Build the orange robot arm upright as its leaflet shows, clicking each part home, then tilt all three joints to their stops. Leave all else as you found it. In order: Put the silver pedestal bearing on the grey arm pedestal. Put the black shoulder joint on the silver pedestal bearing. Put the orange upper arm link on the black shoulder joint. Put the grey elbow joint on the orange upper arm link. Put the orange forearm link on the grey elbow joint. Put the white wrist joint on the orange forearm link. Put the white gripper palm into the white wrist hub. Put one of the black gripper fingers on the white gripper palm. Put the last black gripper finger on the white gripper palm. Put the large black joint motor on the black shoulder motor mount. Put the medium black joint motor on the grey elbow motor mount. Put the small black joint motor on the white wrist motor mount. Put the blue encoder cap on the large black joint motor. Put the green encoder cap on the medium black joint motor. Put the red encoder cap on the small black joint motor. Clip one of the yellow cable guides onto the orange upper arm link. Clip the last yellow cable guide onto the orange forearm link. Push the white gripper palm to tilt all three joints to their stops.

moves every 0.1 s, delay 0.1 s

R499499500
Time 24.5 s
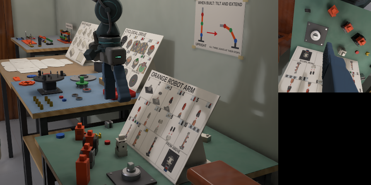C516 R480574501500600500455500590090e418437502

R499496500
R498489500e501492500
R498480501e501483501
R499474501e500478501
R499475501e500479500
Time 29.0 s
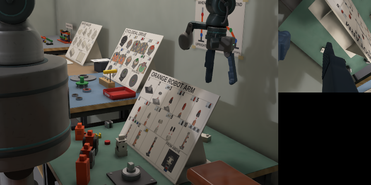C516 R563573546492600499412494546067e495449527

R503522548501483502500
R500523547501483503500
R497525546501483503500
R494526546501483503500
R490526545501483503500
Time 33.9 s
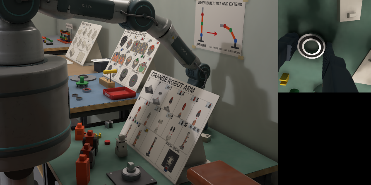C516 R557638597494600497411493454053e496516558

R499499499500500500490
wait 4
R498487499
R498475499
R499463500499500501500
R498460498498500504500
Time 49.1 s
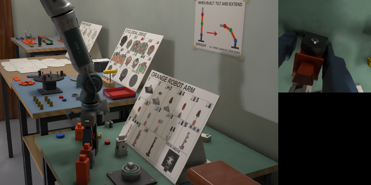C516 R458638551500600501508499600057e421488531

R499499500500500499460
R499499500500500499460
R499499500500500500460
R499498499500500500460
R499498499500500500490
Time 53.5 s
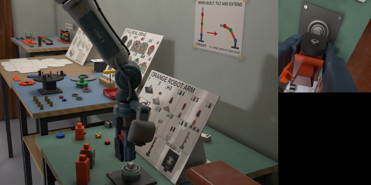C516 R493618490500600500545500411043e432480488

hold
hold
R499498501
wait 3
R505503504
R511508508
R510512508500499501500
R505512505
R501507501
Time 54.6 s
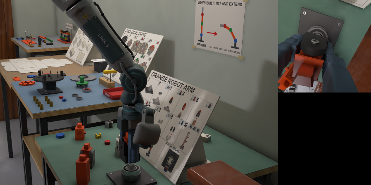C516 R497621493499600500545501411043e433486489

hold
hold
hold
hold
R499499501
R499500501499501499500
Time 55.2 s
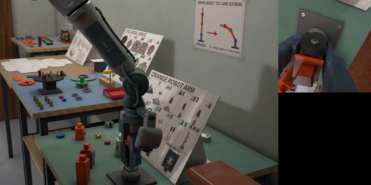C516 R497623493499600500546501411043e433489489

R499502501
R499503501
R499503500
R499503500
R499503500
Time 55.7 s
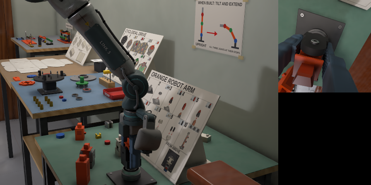C516 R498625493499600499545500411043e433490490

R499503500
R499503500
R499504500
R499504500
R499504500
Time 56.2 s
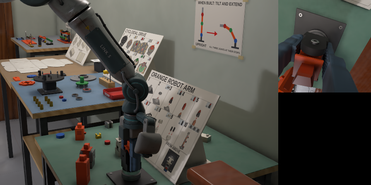C516 R498628493499600499545500411043e434493490

R499506500
R499508500
R499510500
R499512500
R500499500500500500500
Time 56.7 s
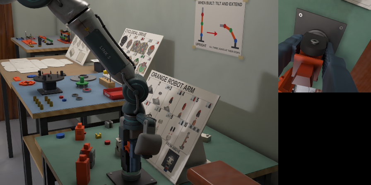C516 R497628493499600500545500411043e434494489

hold
hold
hold
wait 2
R499498500499500499500
R499497500
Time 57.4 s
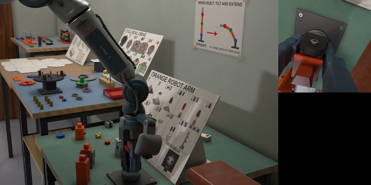C516 R497628493499600500545501411043e434494489

hold
hold
R499497500499500499512
hold
hold
R499497500
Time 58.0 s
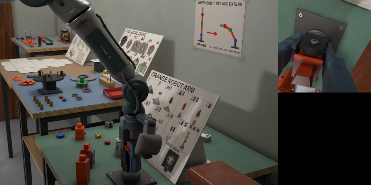C516 R498628493499600500545500411053e434493489

hold
hold
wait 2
R499490499501500501500
R500479497
R501466498
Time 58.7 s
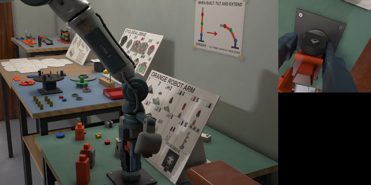C516 R498627493499600500545500411055e433492489

R499460499
R497460499500498500500
R493464496500495500500
R483469488500487500500
R472472480500478500500
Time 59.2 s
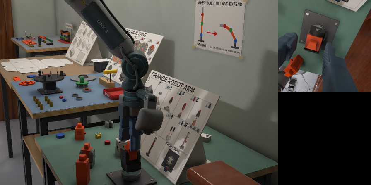C516 R497609491499600501548501412055e430476488

R462480480500471500500
R458488487500467500500
R456502499500466500500
R457512510499468500500
R461519516499473501500
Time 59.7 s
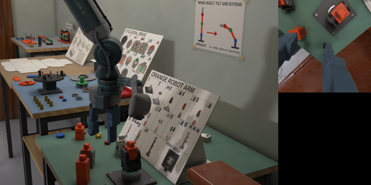C516 R478601485500600501586500448055e424458484

R469519518500478501500
R477515514500485500500
R484510510500490500500
R491504505
hold
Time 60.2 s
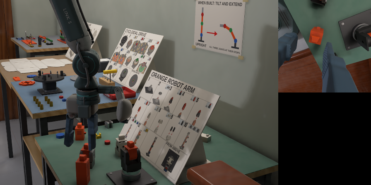C516 R464610492500600500598500483055e424459490

R499499501500500500500
hold
hold
R499508501501500500490
R499517502
